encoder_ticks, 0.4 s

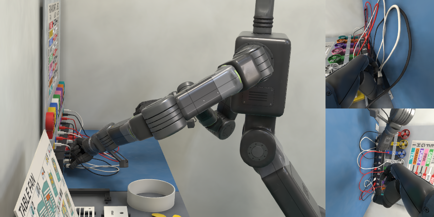R joints 18 6 -56 123 -28 -89 -16, 400 -16 130, 58 -50 -65, 65 76 0, 13, tips 17 27 107, 17 67 108, 6 43 75, -10 40 66, -21 39 59. L joints 60 46 -92 87 8 -19 5, 586 200 22, 73 23 -65, -29 96 2, 4, tips 17 -34 106, 18 -62 108, 7 -45 62, -10 -43 56, -22 -42 51. Torso joints 337. Base. Camera 1 1626 601, 18 -96 -23, -98 -20 6
2253,2119,1407,3443,1728,1033,1864,13,17,27,107,17,67,108,6,43,75,-10,40,66,-21,39,59,2732,2566,1005,3041,2142,1834,2106,4,17,-34,106,18,-62,108,7,-45,62,-10,-43,56,-22,-42,51,337,0,0,2048

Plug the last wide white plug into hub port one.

2254,2119,1407,3442,1728,1033,1864,13,18,27,107,17,67,108,6,44,75,-10,40,65,-21,39,59,2771,2562,959,3026,2178,1850,2082,0,20,-55,94,22,-41,95,7,-45,62,-10,-44,56,-21,-42,51,337,0,0,2048
